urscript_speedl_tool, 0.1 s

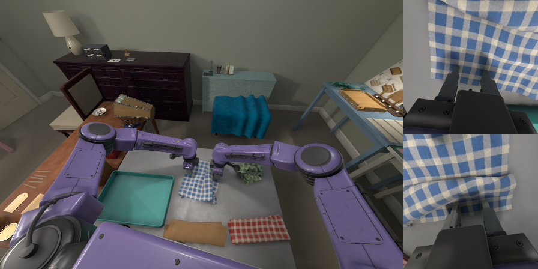R 89 716 341, 0 100 1, 22 -1 97, 42. L -62 717 369, 0 100 0, -22 0 -98, 43. Base. Camera 730, 0 75 66, 100 0 0

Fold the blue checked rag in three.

speedl(in_tool([-0.061, 0.003, 0.000, 0.00, 0.00, 0.00]), a=5) # right
rq_move(142) # right
speedl(in_tool([0.000, 0.000, 0.000, 0.00, 0.00, 0.00]), a=5) # left
rq_move(147) # left
set_base([0.000, 0.000, 0.00])
